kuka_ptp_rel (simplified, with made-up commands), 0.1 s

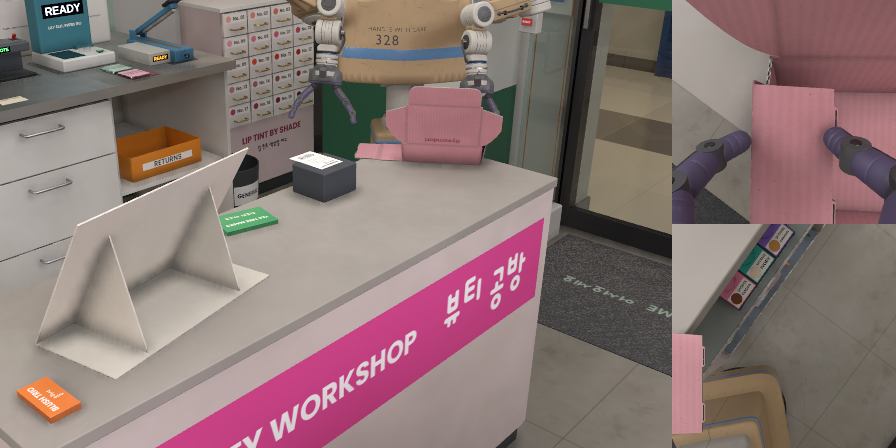R joints 124 30 -125 109 -66 5 -95, 451 -282 105, 27 -9 -96, -21 -98 4, 126, tips 0 -87 138, 0 86 139. L joints 107 12 -106 86 -73 -4 -115, 509 139 88, 35 0 -94, -14 -99 -5, 51, tips 0 36 146, 0 -31 147. Torso joints 483. Base. Camera 2619 -376 775, -91 6 -41, 6 100 0

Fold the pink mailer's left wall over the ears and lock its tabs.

R: PTP_REL {A1 0.25, A2 -0.18, A3 -0.24, A4 1.27, A5 -0.27, A6 -1.36, A7 -0.23}
L: PTP_REL {A1 -0.55, A2 -0.02, A3 -0.27, A4 -0.13, A5 0.43, A6 -0.45, A7 -0.11}
L: GRIP(49.2)
